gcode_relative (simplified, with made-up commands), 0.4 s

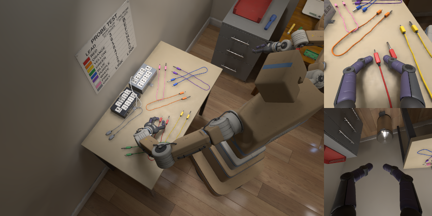R 427 -318 165, 67 12 -73, -17 98 1, 24, tips 0 -21 146, 0 20 147. L 336 450 18, 39 -70 -60, -87 -48 1, 24, tips 0 21 146, 0 -20 147. Base. Camera -181 687 1389, 39 -19 -90, -47 -88 -2

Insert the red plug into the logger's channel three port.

T1 G91 G1 X-0.3 Y-0.1 Z0.1 A0.0 B0.0 C0.0 S24.0
T2 G91 G1 X0.0 Y-0.5 Z-4.3 A0.0 B-0.3 C-0.4 S23.9
